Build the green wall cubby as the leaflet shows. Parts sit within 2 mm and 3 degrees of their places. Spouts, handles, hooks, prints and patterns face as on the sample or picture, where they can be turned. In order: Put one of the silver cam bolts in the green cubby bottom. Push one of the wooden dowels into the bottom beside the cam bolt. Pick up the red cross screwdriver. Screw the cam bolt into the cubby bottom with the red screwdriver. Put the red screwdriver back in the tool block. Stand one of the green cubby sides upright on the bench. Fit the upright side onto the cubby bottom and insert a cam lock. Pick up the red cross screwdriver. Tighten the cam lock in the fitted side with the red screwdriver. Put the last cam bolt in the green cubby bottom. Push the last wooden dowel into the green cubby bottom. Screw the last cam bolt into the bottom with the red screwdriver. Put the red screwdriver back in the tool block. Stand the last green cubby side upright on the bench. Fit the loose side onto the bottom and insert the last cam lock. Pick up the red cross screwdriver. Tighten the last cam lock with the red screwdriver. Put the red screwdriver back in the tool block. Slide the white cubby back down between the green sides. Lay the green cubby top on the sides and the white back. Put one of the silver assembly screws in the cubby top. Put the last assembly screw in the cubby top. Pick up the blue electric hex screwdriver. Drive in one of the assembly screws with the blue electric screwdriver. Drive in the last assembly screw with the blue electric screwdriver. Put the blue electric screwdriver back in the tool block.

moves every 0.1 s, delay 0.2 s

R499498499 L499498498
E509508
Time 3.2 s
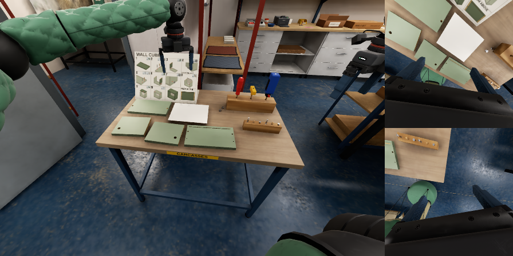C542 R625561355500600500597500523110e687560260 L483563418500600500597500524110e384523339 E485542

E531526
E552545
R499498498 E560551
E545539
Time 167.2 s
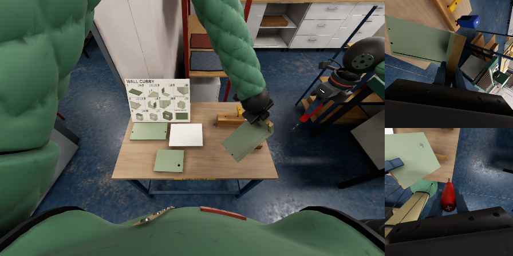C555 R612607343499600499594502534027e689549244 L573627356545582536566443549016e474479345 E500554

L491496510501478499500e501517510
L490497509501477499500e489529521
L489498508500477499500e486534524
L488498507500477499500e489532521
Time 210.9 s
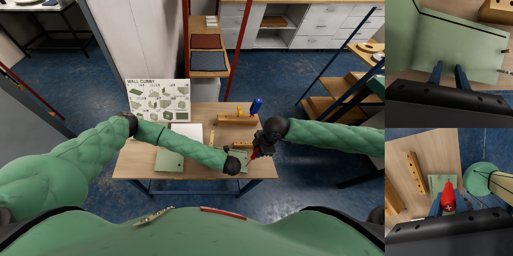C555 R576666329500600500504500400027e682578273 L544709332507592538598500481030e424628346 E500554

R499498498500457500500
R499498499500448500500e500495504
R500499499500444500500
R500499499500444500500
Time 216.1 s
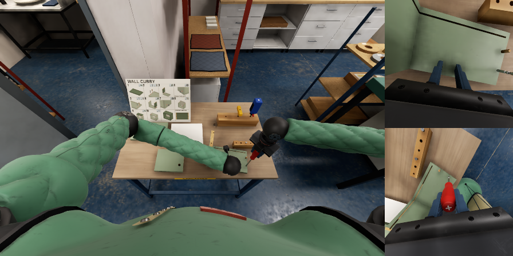C555 R576668329501600499540499408027e682579274 L545709332508592538598500481030e424628347 E500554

R500508500500521501500e499505499
hold
R499507499
R499507499501502500500
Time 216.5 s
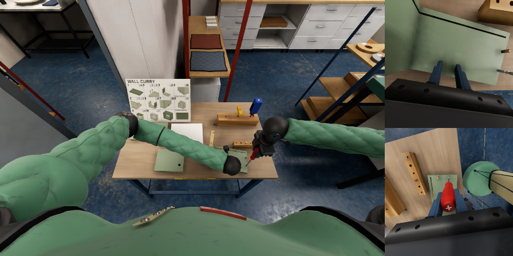C555 R576668330500600499499499400027e682579273 L545709332508592538598500481030e424628347 E500554

hold
hold
R499503499500500500500
R499499499500498500500
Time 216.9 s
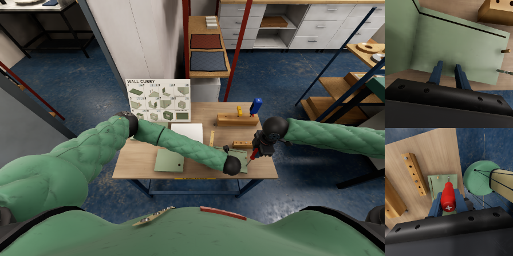C555 R576668330501600500498500400027e682579273 L545709332508592538598500481030e424628347 E500554

R499495499
R499493499500497500500
R499493499501486500500
R499496498501472500500
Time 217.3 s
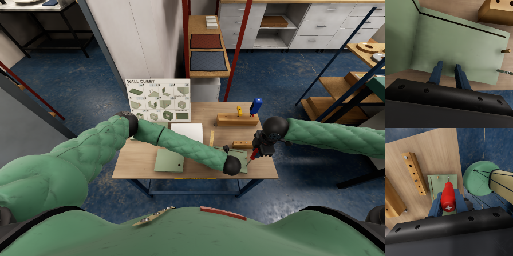C555 R576667329500600499500499400027e682579272 L544709332507592538598500481030e424628346 E500554

R499498498500459500500
R500499499500449500500
R500499499500444500500e500493504
R500499499500444500500
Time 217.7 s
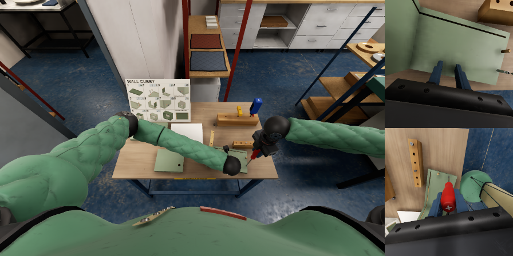C555 R576666329500600500546500411027e683578272 L544709332508592538598500481030e424628346 E500554

R500499499500444500500
R500499499499444499500
R500499499500444499500e499496505
R500499499500444500500
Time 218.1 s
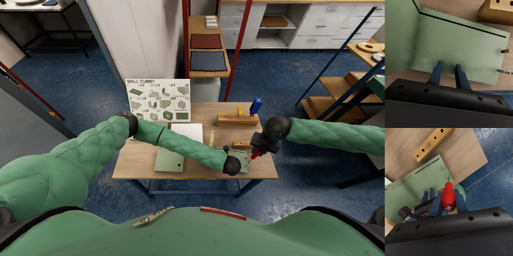C555 R576666329500600500597500474027e683575273 L544709332508592538598500481030e424628346 E500554

R500499499500444500500
R500498500500444500500e498495505
R499499500500444500500
R499499500500445500500
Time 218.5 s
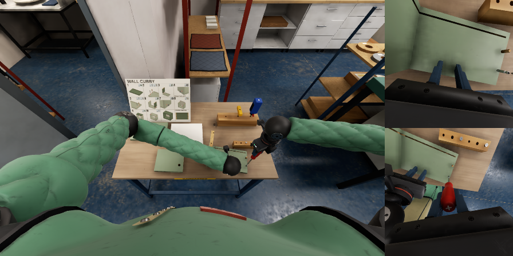C555 R577666329500600500583500556027e683573274 L544709332508592538598500481030e424628346 E500554

R499499500500445500500e500494505
R499498500500444500500
R499499500500443499500
R499499500500444499500
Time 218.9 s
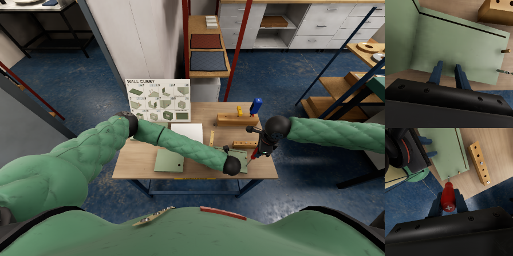C555 R577666329499600500515500599027e683570276 L544709332508592538598500481030e424628346 E500554

R499498500500443500500
R499499500500444500500e499495505
R499499499500444500500
R498498500500444500500
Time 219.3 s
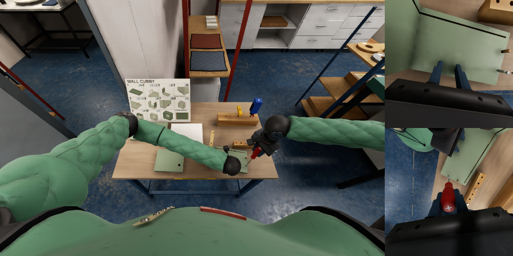C555 R577666329500600500444500583027e683570277 L544709332508592538598500481030e424628346 E500554

R498499499500453500500e499496505
R499499500500462500500
R499499499500478500500
R499500499
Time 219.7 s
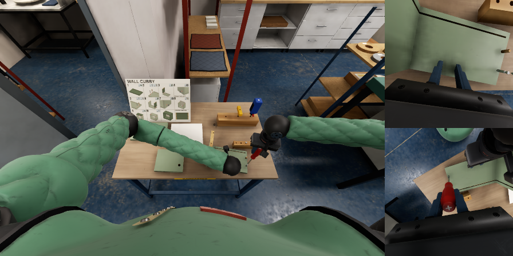C555 R576666329500600500401500512027e682567279 L544709332508592538598500481030e424628346 E500554

R499502499
R499504499500500500500
R499506499
R499506499500502500500
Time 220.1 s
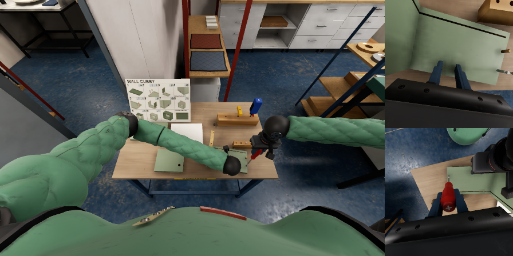C555 R576667329500600500400500500027e682568279 L544709332508592538598500481030e424628346 E500554

R499506500500515500500
R500507500500531500500
R500508499501545500500e500505499
R501508499501554500500e500505498
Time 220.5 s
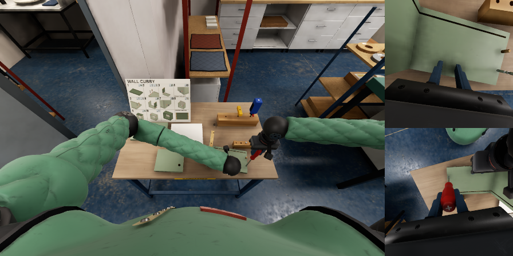C555 R576668330501600499401501514027e682569280 L545709332508592538598500481030e424628347 E500554

R501508499501557501500e500507496
R501508499501557500500
R500508499501559500500
R500508499501559500500
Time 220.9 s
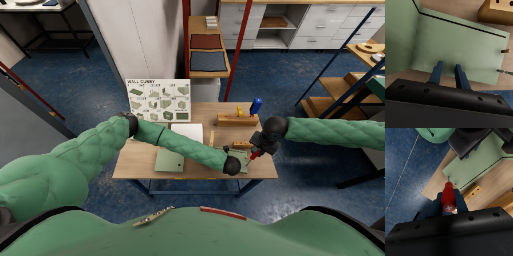C555 R577668330500600499430500572027e683570279 L545709332508592538598500481030e424628347 E500554

R500508498501558500500e500507497
R500508498501558500500e499507498
R499508499501559500500e499509498
R499508499500558500500e499509498
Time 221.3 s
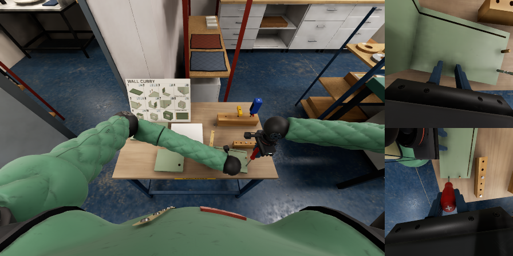C555 R577668329500600500518500598027e683573276 L545709332508592538598500481030e424628347 E500554

R499508499501559500500e499509498
R500508498501559500500e500507497
R500508499501558501500
R499508499501559500500
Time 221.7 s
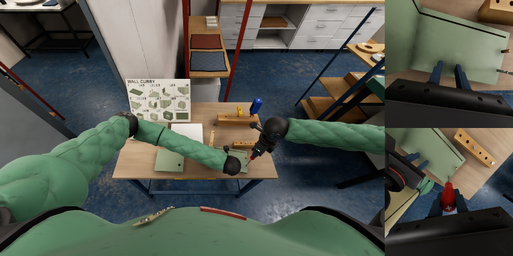C555 R577668329501600500586499552027e683575275 L545709332508592538598500481030e424628347 E500554

R499508499501558500500
R499508499501558500500
R499508500501557500500e499507499
R499508500500558500500e498507501
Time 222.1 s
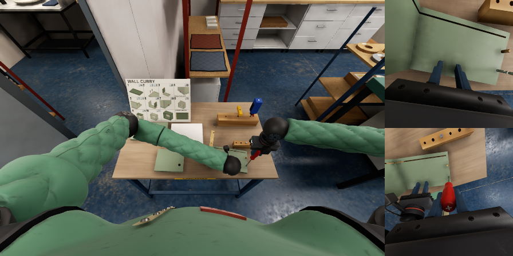C555 R576668329500600500595500470027e683578273 L545709332508592538598500481030e424628347 E500554

R499508500500559501500e499507498
R499508500501558500500e499510497
R500508499501551500500e499508497
R500508499501539500500
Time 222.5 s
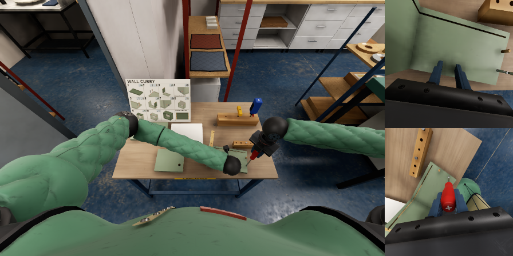C555 R576668329501600499551499414027e682579273 L545709332508592538598500481030e424628347 E500554

R500508499501524500500
hold
hold
hold
